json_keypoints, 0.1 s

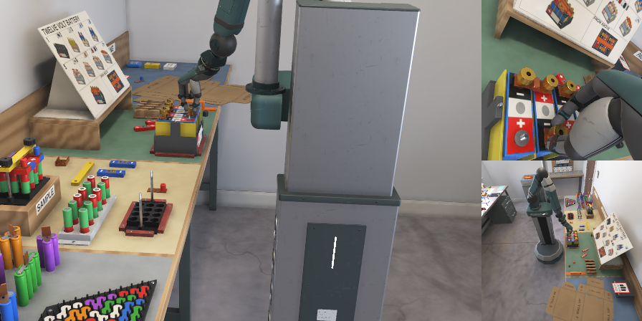R 343 387 952, 0 0 -100, 61 79 0, 4, tips 11 33 124, 18 59 124, 7 45 69. Base. Camera -1255 208 1431, 93 1 -37, 3 -100 4
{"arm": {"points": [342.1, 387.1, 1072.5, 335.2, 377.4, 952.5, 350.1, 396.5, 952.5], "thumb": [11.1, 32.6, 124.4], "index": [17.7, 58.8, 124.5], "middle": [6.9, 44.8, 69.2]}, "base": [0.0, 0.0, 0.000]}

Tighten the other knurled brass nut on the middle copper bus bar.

{"arm": {"points": [345.8, 384.4, 1072.9, 340.1, 376.5, 952.9, 352.5, 392.2, 952.9], "thumb": [17.1, 44.6, 120.4], "index": [17.7, 50.8, 121.5], "middle": [6.9, 44.8, 68.4]}}
